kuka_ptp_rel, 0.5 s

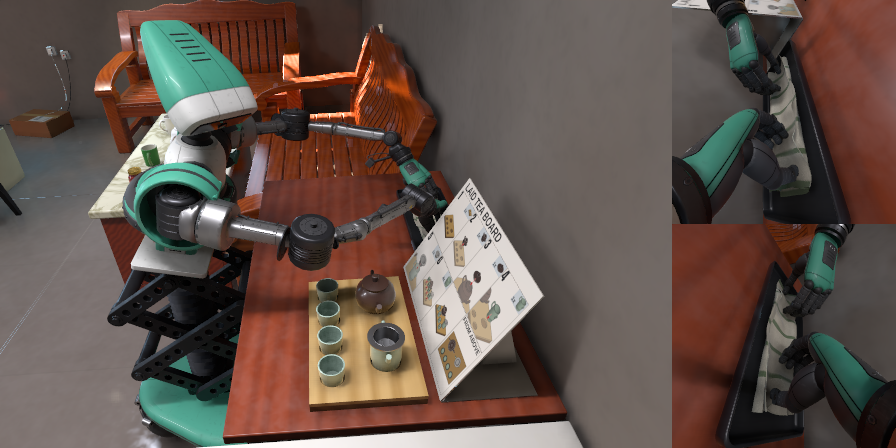R joints 92 18 -82 60 90 -43 -45, 710 10 23, 35 -2 -94, 26 96 8, 40, tips 14 17 124, 21 73 125, 4 72 125, -13 72 122, -28 74 109. L joints 90 42 -80 67 105 -48 -67, 704 187 22, 35 4 -94, -26 96 -6, 43, tips 14 -16 124, 21 -76 125, 4 -73 125, -13 -73 121, -28 -75 109. Torso joints 152. Base. Camera 397 -1105 803, 2 84 -55, 100 -5 -4

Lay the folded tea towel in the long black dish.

R: PTP_REL {A1 0.81, A2 2.18, A3 -1.71, A4 1.89, A5 1.79, A6 0.77, A7 -0.28}
R: GRIP(61.7)
R: SET_thumb({thumb_x 1.4, thumb_y -8.1, thumb_z -0.9})
R: SET_index({index_x 0.0, index_y 6.7, index_z -0.2})
R: SET_middle({middle_x -0.1, middle_y 6.9, middle_z -0.2})
R: SET_ring({ring_x 0.0, ring_y 7.5, ring_z 0.0})
R: SET_little({little_x 0.1, little_y 7.6, little_z 0.1})
L: PTP_REL {A1 -0.44, A2 1.05, A3 0.68, A4 -0.02, A5 0.58, A6 -0.58, A7 -1.32}
L: GRIP(58.8)
L: SET_thumb({thumb_x 0.8, thumb_y 5.8, thumb_z -0.1})
L: SET_index({index_x -0.1, index_y -5.3, index_z 0.1})
L: SET_middle({middle_x -0.1, middle_y -6.4, middle_z 0.1})
L: SET_ring({ring_x 0.0, ring_y -6.3, ring_z 0.0})
L: SET_little({little_x -0.1, little_y -6.4, little_z 0.1})
